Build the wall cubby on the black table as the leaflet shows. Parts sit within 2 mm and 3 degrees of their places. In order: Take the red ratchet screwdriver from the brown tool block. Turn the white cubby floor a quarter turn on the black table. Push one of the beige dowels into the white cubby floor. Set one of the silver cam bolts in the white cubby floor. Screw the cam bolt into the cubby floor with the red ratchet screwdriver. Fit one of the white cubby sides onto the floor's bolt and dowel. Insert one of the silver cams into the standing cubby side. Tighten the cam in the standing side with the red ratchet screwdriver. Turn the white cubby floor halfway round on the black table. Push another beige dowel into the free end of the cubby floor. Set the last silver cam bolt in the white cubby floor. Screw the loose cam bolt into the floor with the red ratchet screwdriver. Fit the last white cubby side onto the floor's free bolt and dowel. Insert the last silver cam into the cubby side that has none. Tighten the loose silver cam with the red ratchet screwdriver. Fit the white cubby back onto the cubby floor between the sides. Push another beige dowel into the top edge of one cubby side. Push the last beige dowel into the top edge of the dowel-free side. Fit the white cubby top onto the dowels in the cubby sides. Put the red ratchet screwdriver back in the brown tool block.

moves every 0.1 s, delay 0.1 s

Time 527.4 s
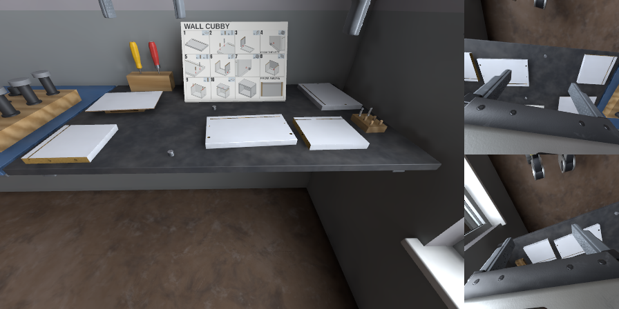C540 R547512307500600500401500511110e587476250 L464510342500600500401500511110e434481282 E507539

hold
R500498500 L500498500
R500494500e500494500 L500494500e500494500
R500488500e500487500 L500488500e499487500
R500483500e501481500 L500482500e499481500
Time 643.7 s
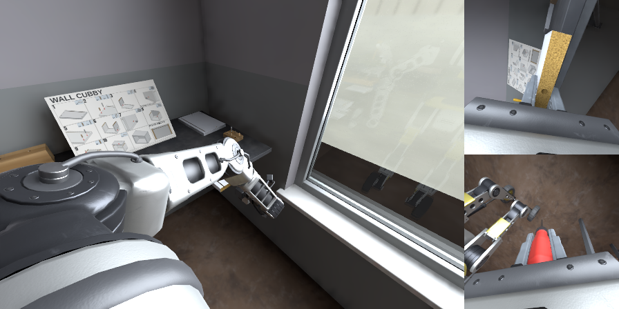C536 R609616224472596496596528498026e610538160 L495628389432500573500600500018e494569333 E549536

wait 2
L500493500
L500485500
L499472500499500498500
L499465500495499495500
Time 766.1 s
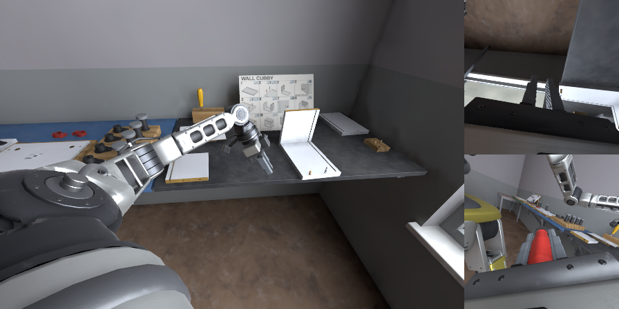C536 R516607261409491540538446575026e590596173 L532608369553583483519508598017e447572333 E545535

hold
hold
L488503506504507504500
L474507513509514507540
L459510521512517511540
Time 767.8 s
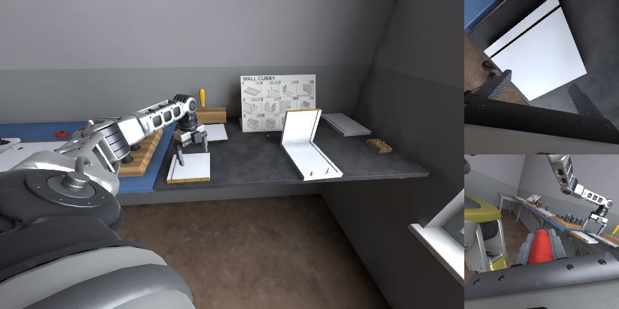C536 R516607261409491540539446575026e589596172 L461616398503600499562499578109e431558333 E546535

hold
L500500500
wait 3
L501500500
hold
L501500500
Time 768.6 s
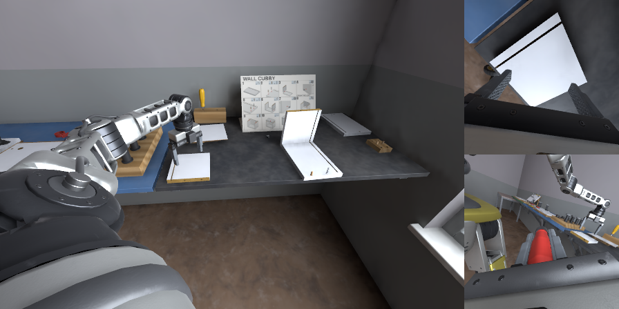C536 R516607261409491540539446575026e589596172 L456616400500600500562500578109e430558332 E546535

hold
hold
L500513500
L499526500
L499527499
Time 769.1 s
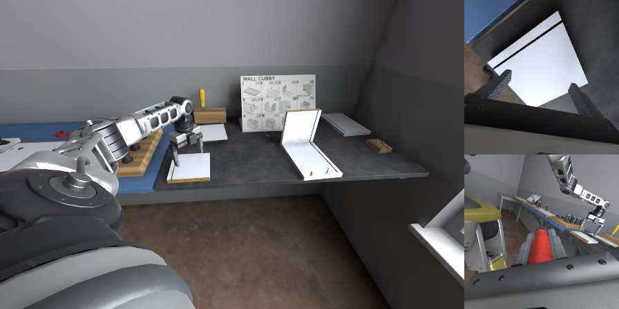C536 R516607261409491540539446575026e589596172 L456618400500600500562500578109e430558332 E546535

L499520499
L501516499500499500500
L502515499500496500500
L507516498500488500500
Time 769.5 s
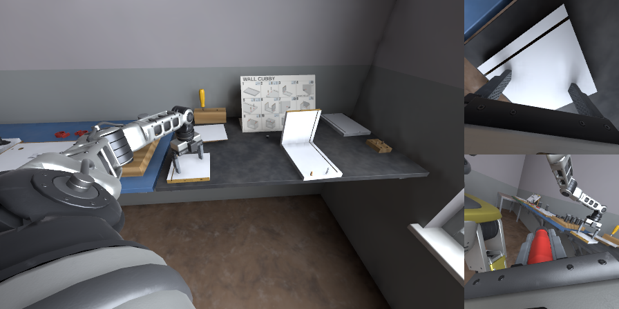C536 R516608261409491540539446575026e589596173 L455626400500600500562500579109e432562333 E546535

L512516497500480500500
L514516496500476500500e502504500
L514516495500475499500
L514516494500475499500
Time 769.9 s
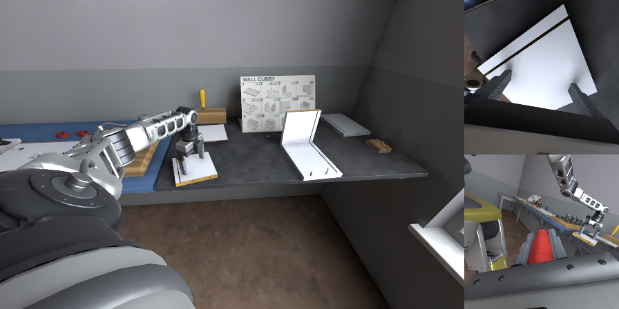C536 R516608261409491540539446575026e589596173 L460626399500600500538500592109e433562333 E546535

L514516494500475500500
L513516494500476500500
L512516494500476500500
L512516494500476500500
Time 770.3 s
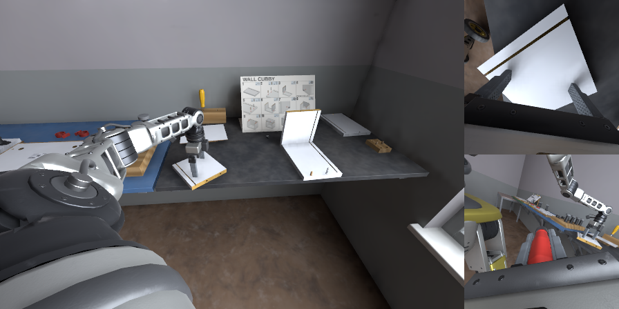C536 R516607261409491540539446575026e589596173 L465626397500600500503500600109e434563334 E546535

L513516495500476500500
L514516495500476500500
L514516494500475500500
L514516494500475500500
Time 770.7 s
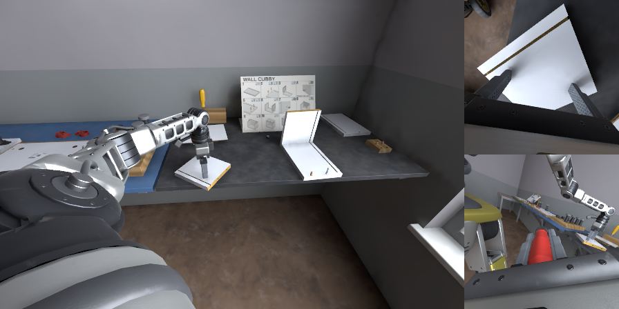C536 R516607261409491540539446575026e589596173 L470626396500600500470500595109e435564334 E546535

L514516494500475500500
L515516494500475500500
L515516494500474500500
L514516494500474500500
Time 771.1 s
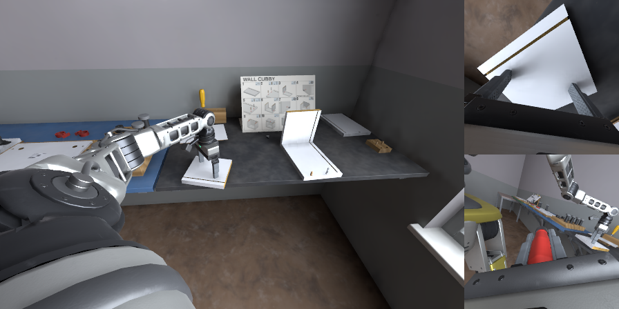C536 R516607261409491540539446575026e589596173 L476626394500600500439500579109e437566334 E546535

L514516494500475500500
L514516493500475500500
L514516493499474500500
L513516496500474500500
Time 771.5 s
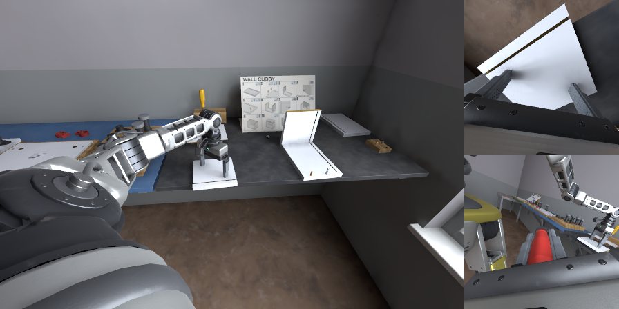C536 R516607261409491540539446575026e589596173 L482626392500600500416500554109e439568334 E546535

L512516498500473500500
L511516494499474500500
L511516493499475500500e505506499
L511516494499475500500
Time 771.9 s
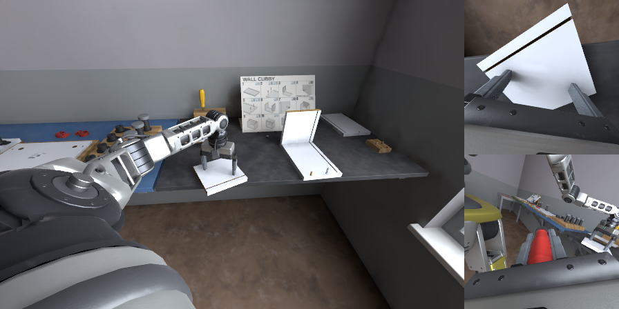C536 R516607261409491540539446575026e589596173 L487626390500600501402500520109e442570334 E546535

L511516495499475500500
L512516494499476500500
L512516494499476500500
L511516494499476500500
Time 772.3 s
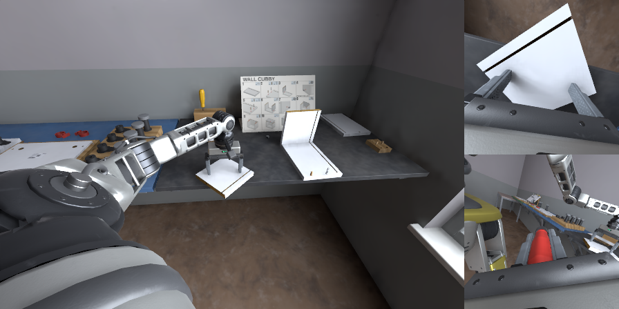C536 R516607261409491540539446575026e589596173 L492626388500600500401500485109e445571334 E546535

L511516494500476500500
L511516494500476500500
L512516495499475500500
L513516495500475500500
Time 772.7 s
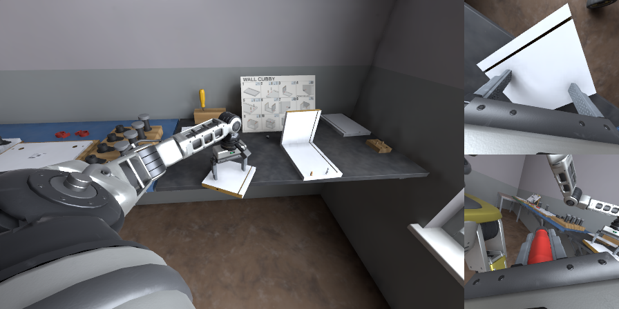C536 R516607261409491540539446575026e589596173 L498626386500600500412500452109e448573334 E546535

L512516495500476500500
L512516494500477500500
L510516495500480500500
L506516496500487500500
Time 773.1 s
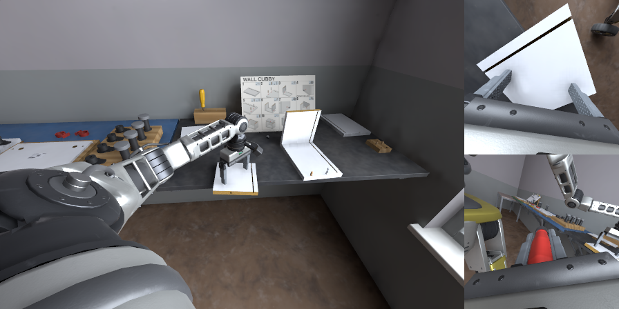C536 R516607261409491540539446575026e589596173 L503626385500600500434500425109e452575334 E546535

L502516498
hold
hold
L500507499
L500496499
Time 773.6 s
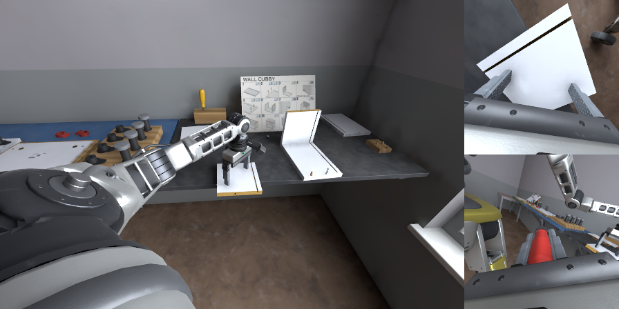C536 R516607261409491540539446575026e589596173 L504626384500600500439500421109e454576333 E546535

L499478498500501499500
L497460495501504498500e487485505
L486458487504516495500
L474468480507529493460
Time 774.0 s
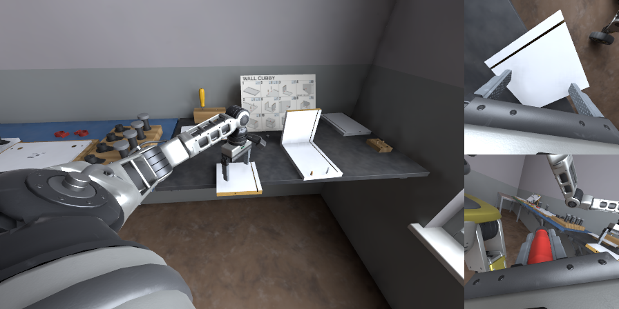C536 R516607261409491540539446575026e589595172 L503618383501600500437501422109e450573334 E546535

L464479484510536493460
L461486492512537495460
L464492499513533498476
L469496503513528501500
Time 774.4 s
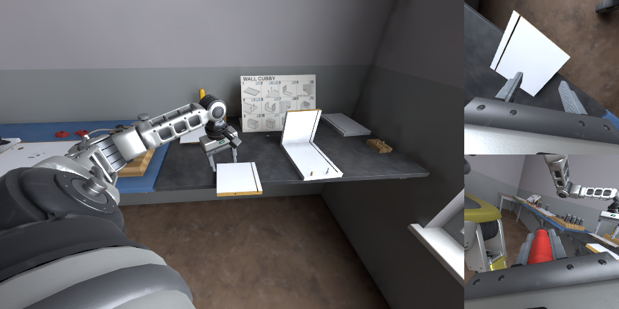C536 R516607261409491540539446575026e589596172 L490607376513599511410516461068e425563328 E546535

L473500506514527505500
L475502508516528509500e493422495
L479504507517528512500
L484505506518528514500
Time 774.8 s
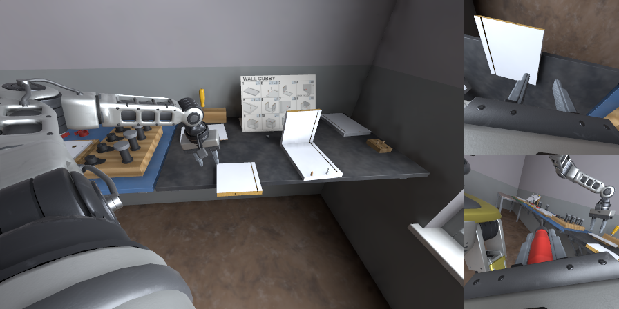C536 R516607261409491540539446575026e589596172 L478607378513596526401513504045e414533324 E546535

L491507503519528518500
L499507499519528521500
L508507495518527523500
L515506492516524523500
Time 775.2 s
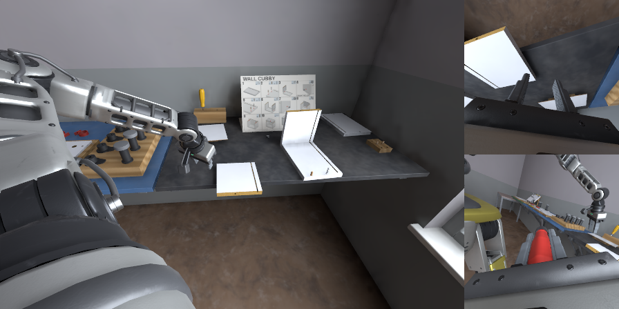C536 R516607261409491540539446575026e589596172 L474609379505588547412481544045e415526323 E546535

L519505490515522522500e495581496
L524504486515520522500e505589492
L532503483514520522500e519581493
L541503477514520524500
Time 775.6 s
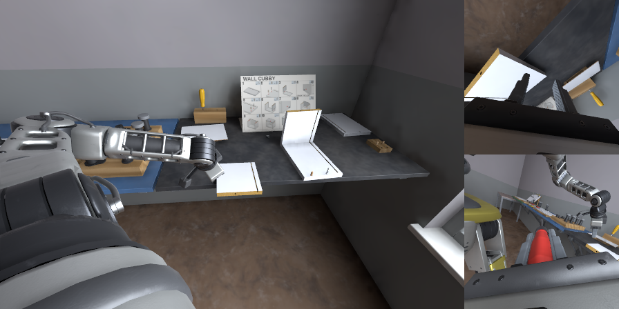C536 R516607261409491540539446575026e590596172 L482612375496576565443445561045e415555322 E546535

L549503472514520526500
L548501472512517522500
L538500477509513517500
L522500487505508510500
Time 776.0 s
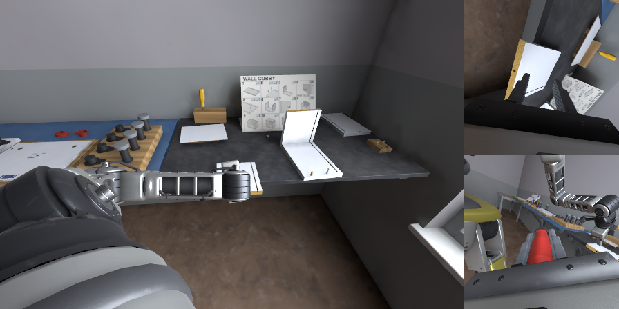C536 R516607261409491540539446575026e589595172 L499613365493562578480422560045e432581322 E546535

hold
L501500500
hold
L500501500501500500500
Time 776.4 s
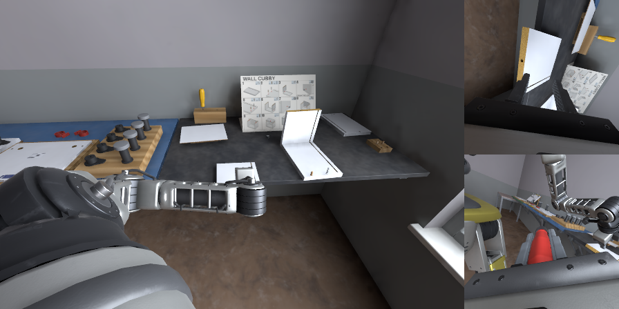C536 R516607261409491540539446575026e589596172 L507612361493556582496417556045e438585322 E546535

L499509500509500500500
L499520499519499501500
L499528497528499502500
L500531496533500502500
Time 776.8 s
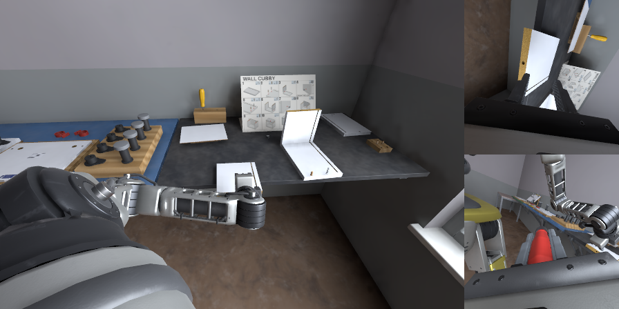C536 R516607261409491540539446575026e589596172 L506615361493549587496413549045e439588320 E546535

L500526501530501502500
L499519508523501501500
L499510519513501501500
L498504527505500501500
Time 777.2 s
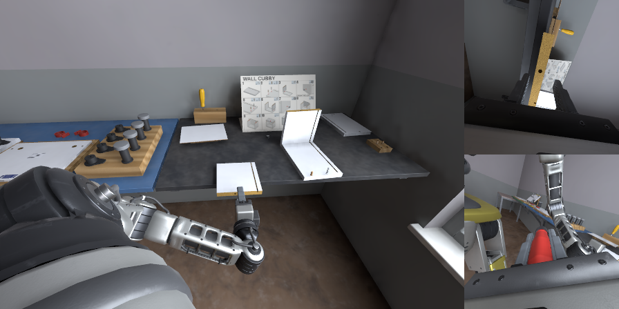C536 R516607261409491540539446575026e589596172 L506627362492504600499400504045e445596313 E546535

L498500528
L498500523
L499499518e501494508
L499499514
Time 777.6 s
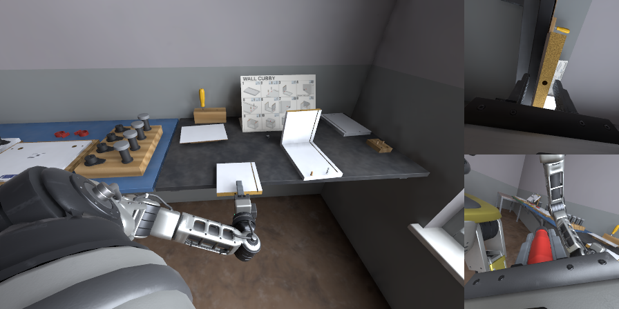C536 R516607261409491540539446575026e589596172 L505629371492500600500400500045e446595315 E546535

L499500508
L499500503500500500460
L500500500500500500460
L500500500500500500460
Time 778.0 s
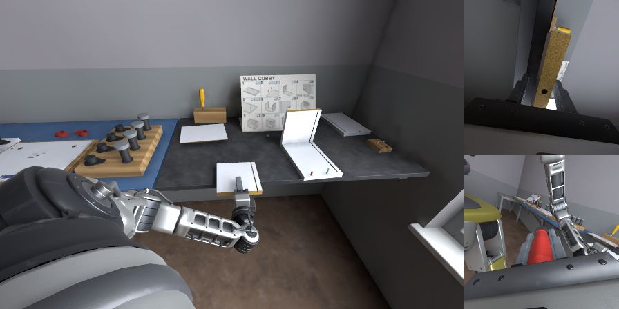C536 R516607261409491540539446575026e589595172 L505628376491500600500400500044e446594317 E546535

L500500500500500500491
L500500500500500500491
L500500500500500500491
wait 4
L500493500
L500485500
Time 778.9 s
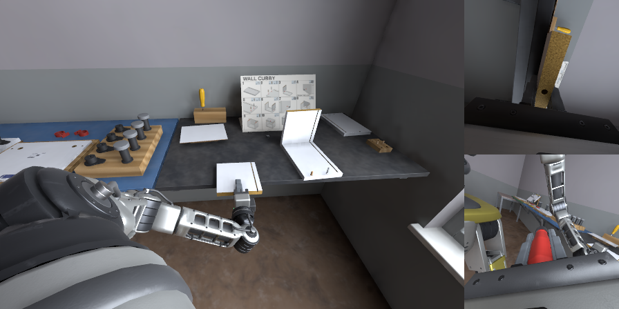C536 R516607261409491540539446575026e589595172 L505628376491500600500400500018e446594317 E546535

L501474501499501499500
L504467503495502498500
L509464509487505495500
L514466514480507491500
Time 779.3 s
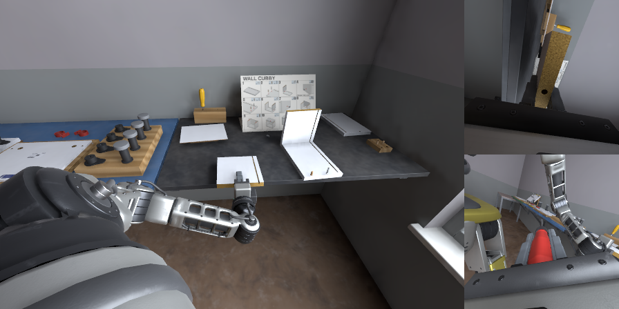C536 R516607261409491540539446575026e589595172 L506617377494507600498400507018e442590319 E546535

L515468515478508490500
L515471513479508491500e489471515
L515473511481508491500e492473514
L514474509482507492500
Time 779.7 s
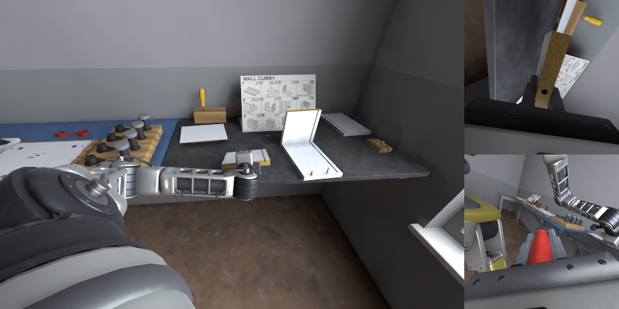C536 R516607261409491540539446575026e589596172 L512605383508539592487409540018e436578326 E546535

L512477508483506493500
L510480507486505494500
L506488504492503496500
hold
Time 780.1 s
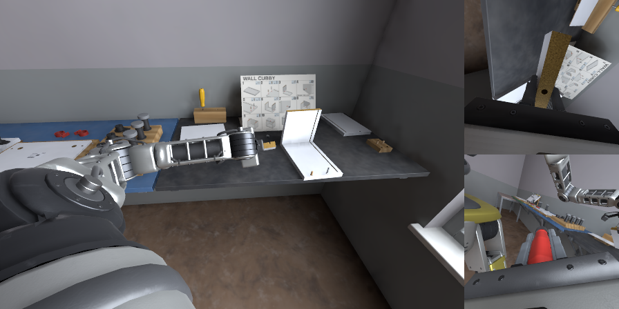C536 R516607261409491540539446575026e589595172 L517596386521558579483423561018e435570330 E546535

hold
hold
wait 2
B505500495
B517500481
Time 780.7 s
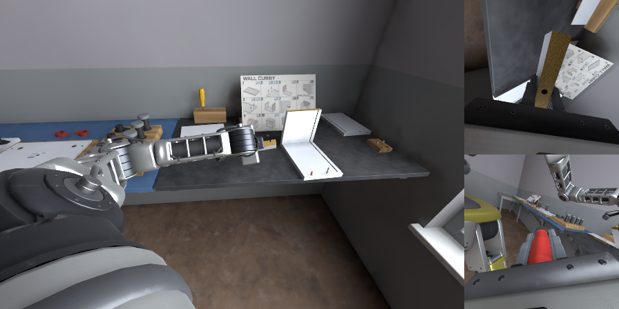C536 R516607261409491540539446575026e589595172 L517595386521558578483423562018e435569330 E546535

L502500500 B533499463
B546498449
L503500500 B551497444
L501499500 B546498448
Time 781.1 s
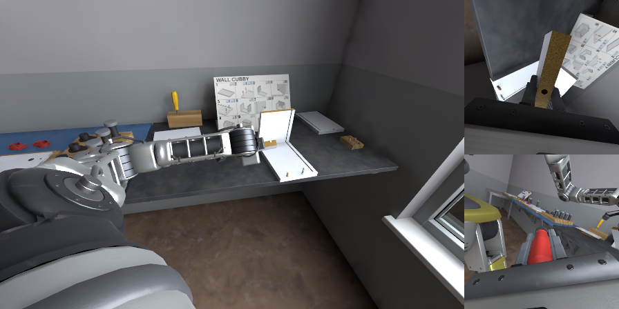C536 R516607261409491541539446575026e588595172 L517596386521558578483423562018e430569327 E546535

B535499460
B518499479
hold
L496497498
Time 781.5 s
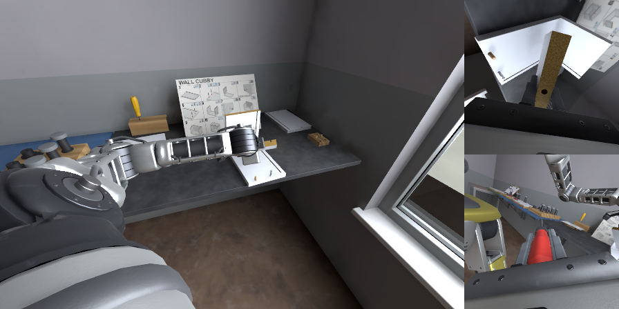C536 R516607260409491540539446575026e589595172 L517596386521559578483423562018e434569330 E545535

hold
hold
hold
hold
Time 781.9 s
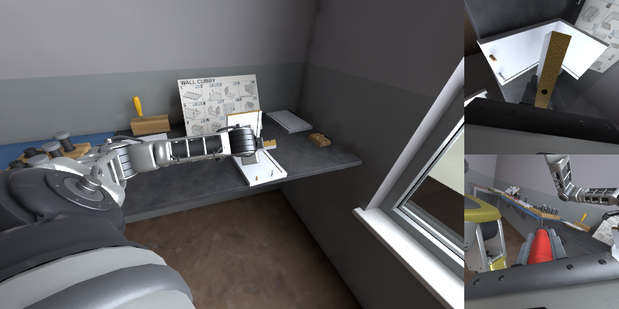C536 R516607261409491540539446575026e589595172 L517596386521558578483423562018e434569330 E546535

hold
L495498504494503500500
L491496509488507500500
L492492509483510501500
L499489504480512503500
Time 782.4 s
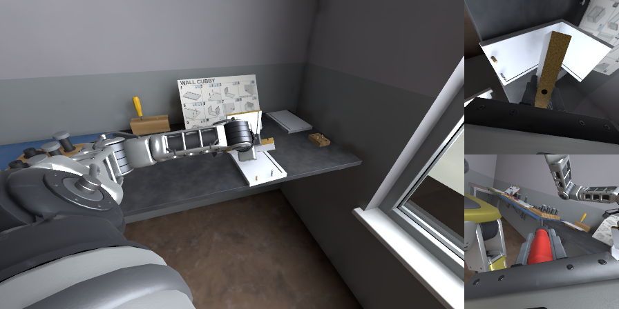C536 R516607261409491540539446575026e589595172 L516595387523563574485427567018e432565331 E546535

L510483496477511506500
L521480487475509509500
L532480481473502511500
L537482480474493514500
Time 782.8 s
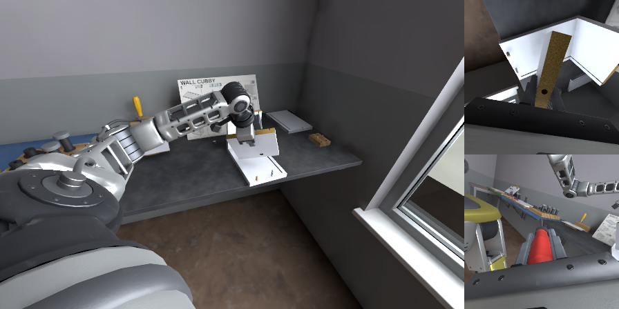C536 R516607261409491540539446575026e590595172 L517590388528584545501452588018e441562335 E546535

L534488485477482514500
L526496493480475511500
L513505504485473507500
L504510510490475504500
